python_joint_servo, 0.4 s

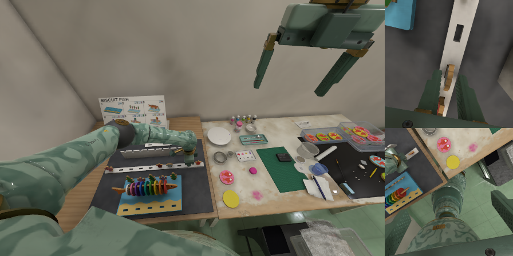R joints 132 26 -100 93 -95 120 -156, 398 -105 594, 0 0 -100, 0 -100 0, 110. L joints 66 19 -107 65 94 -68 2, 464 140 49, 0 1 -100, 94 34 0, 21. Torso joints 482. Base. Camera 105 21 721, 67 18 -71, 26 -96 0
right.servo_j([2.309, 0.458, -1.740, 1.615, -1.654, 2.100, -2.715])
right.gripper.move(0.110)
left.servo_j([1.146, 0.324, -1.870, 1.126, 1.642, -1.180, 0.041])
left.gripper.move(0.021)
torso.move(0.482)
base.move(0.000, 0.000, 0.000)

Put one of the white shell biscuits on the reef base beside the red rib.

left.servo_j([1.135, 0.317, -1.866, 1.105, 1.635, -1.166, 0.026])
